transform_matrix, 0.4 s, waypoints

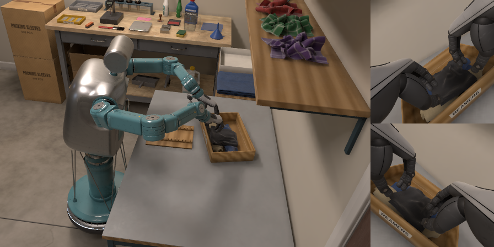R 643 -131 924, 4 23 -97, 98 20 9, 20, tips 15 29 124, 21 64 125, 4 64 125. L 633 -33 925, 8 -23 -97, -100 3 -9, 20, tips 15 -30 124, 21 -64 125, 4 -65 125. Base. Camera 404 -1485 1960, 6 80 -59, 100 -2 6
right matrix: -0.212 0.976 0.044 0.643 0.954 0.197 0.227 -0.131 0.212 0.090 -0.973 0.924; gripper: 0.020; thumb: 0.015 0.029 0.124; index: 0.021 0.064 0.125; middle: 0.004 0.064 0.125
left matrix: -0.049 -0.996 0.080 0.633 -0.974 0.030 -0.225 -0.033 0.222 -0.089 -0.971 0.925; gripper: 0.020; thumb: 0.015 -0.030 0.124; index: 0.021 -0.064 0.125; middle: 0.004 -0.065 0.125
base: 0.000 0.000 0.000

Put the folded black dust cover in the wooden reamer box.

right matrix: -0.212 0.976 0.044 0.639 0.954 0.197 0.226 -0.133 0.212 0.090 -0.973 0.928; gripper: 0.028; thumb: 0.015 0.023 0.124; index: 0.021 0.070 0.125; middle: 0.004 0.070 0.125
left matrix: -0.050 -0.996 0.079 0.629 -0.974 0.031 -0.225 -0.029 0.222 -0.088 -0.971 0.929; gripper: 0.029; thumb: 0.015 -0.023 0.124; index: 0.021 -0.070 0.125; middle: 0.004 -0.071 0.125
